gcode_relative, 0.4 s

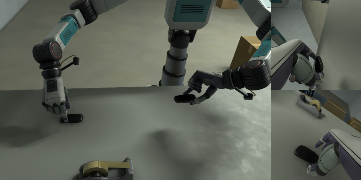R 500 -563 34, -5 17 -98, 100 1 -5, 32, tips 15 13 122, 15 82 123, 7 36 87, -8 31 78, -18 32 70. L 525 -127 110, 11 -72 -68, 99 14 0, 19, tips 13 -17 122, 16 -70 123, 7 -33 77, -8 -29 68, -17 -31 61. Camera 1108 -426 583, -79 14 -59, 13 99 6

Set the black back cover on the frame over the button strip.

T1 G91 G1 X0.5 Y3.9 Z-18.7 A0.0 B0.0 C0.0 S32.0
T2 G91 G1 X0.0 Y0.0 Z0.0 A0.0 B0.0 C0.0 S4.2
